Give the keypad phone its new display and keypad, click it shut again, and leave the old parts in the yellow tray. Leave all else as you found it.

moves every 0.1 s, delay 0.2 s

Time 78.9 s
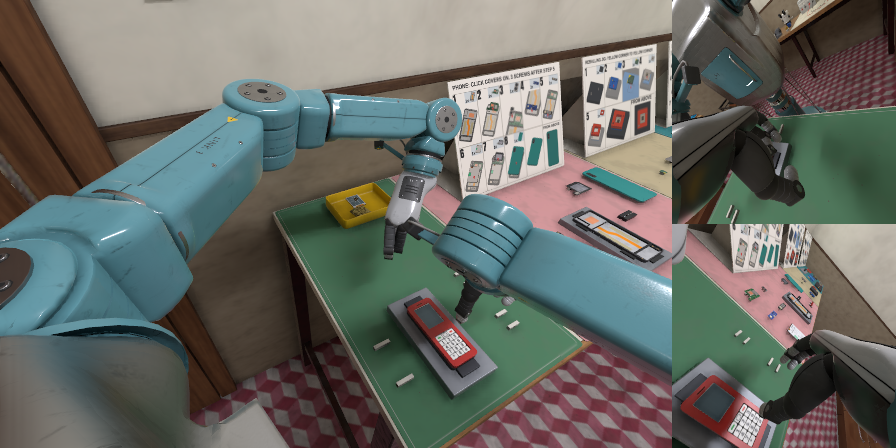C542 R561595317501600500589499545066t515506624i522587625m504587625e583544245 L527597348495600501532500595027t516482607i516424608m506456574e477539345

R515493502
hold
R501500500
hold
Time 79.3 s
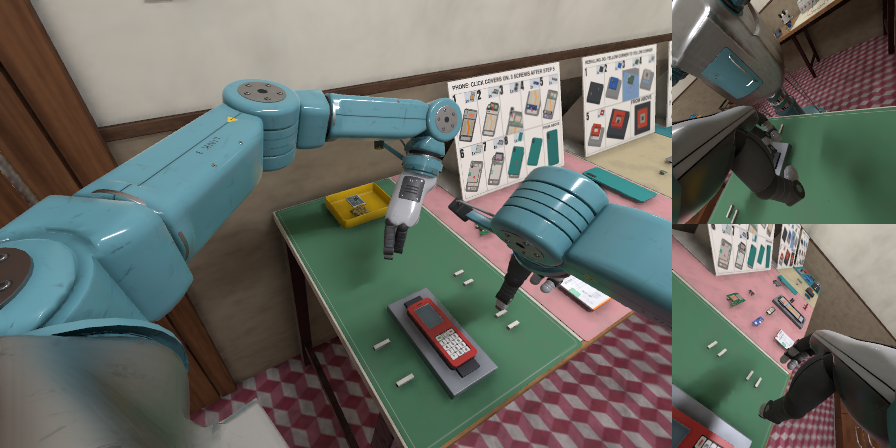C542 R571590318501600500589499546066t515506624i522587625m504587625e586542243 L527598348495600501532500595027t516482607i516424608m506456574e477539345

hold
hold
hold
hold
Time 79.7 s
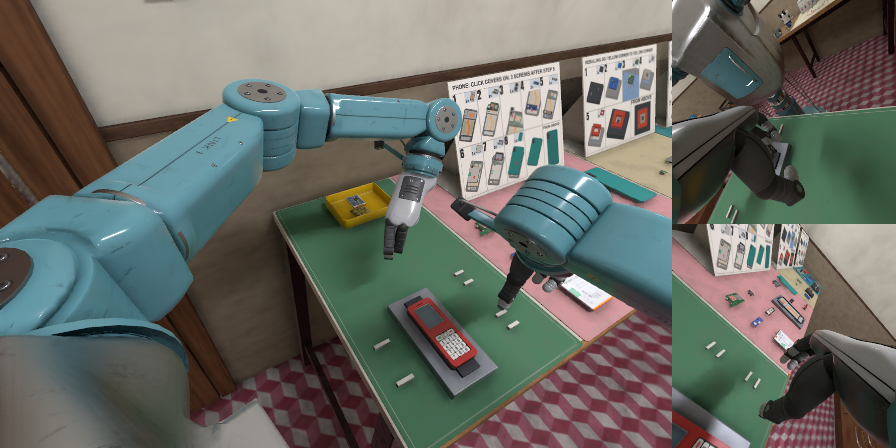C542 R571590318501600500589499545066t515506624i522587625m504587625e586542243 L527598348495600501532500595027t516482607i516424608m506456574e477539345

hold
hold
hold
hold
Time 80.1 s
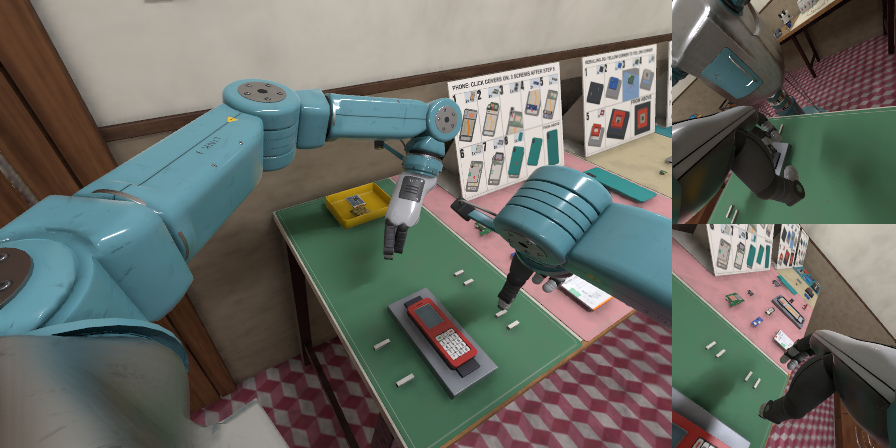C542 R571590318501600500589499545066t515506624i522587625m504587625e586542243 L527598348495600501532500595027t516482607i516424608m506456574e477539345

done
